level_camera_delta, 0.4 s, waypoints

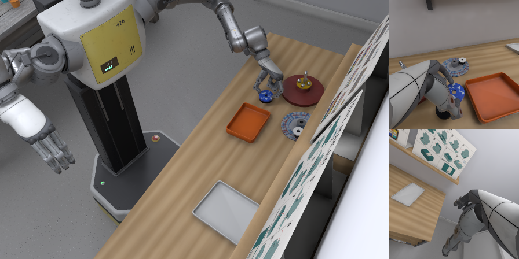R -379 691 512, 0 100 0, 73 0 -68, 104, tips 9 -10 133, 25 112 135, 7 113 135, -11 113 131. L 207 1125 1047, -25 87 -42, -88 -3 48, 27, tips 15 -21 123, 17 -80 124, 7 -49 68, -11 -46 60. Base. Camera 1187, -6 78 62, 100 7 0

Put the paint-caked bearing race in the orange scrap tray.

R500500500500500500500 L450496443505556495485t501486497i502513496m500500500r500500500 B500500500
